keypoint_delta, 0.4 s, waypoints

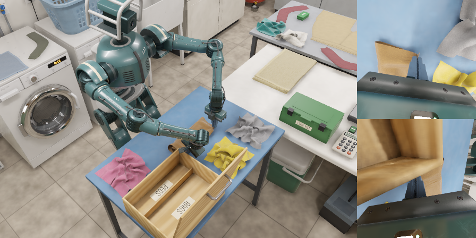R -6 1247 987, -35 87 33, -65 -48 59, 3. L 151 1245 1161, 0 100 0, 74 0 -67, 2. Base. Camera 2084, -3 72 70, 100 4 0

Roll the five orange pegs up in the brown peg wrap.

R500512500502503498496498503 L499512501498500502504500496 B500500500
